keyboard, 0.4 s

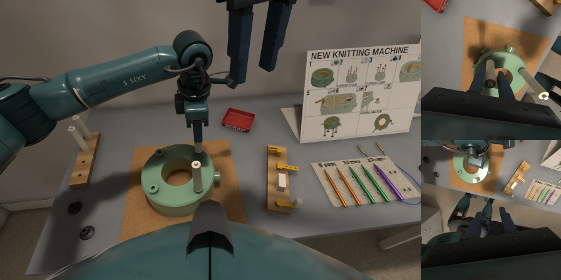R 53 128 233, 2 100 -2, 83 -1 56, 38. L -32 383 360, 0 100 -1, 11 -1 -99, 29. Base. Head 0 49. Camera 551, 0 75 66, 100 0 0

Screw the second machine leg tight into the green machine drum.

L> x19
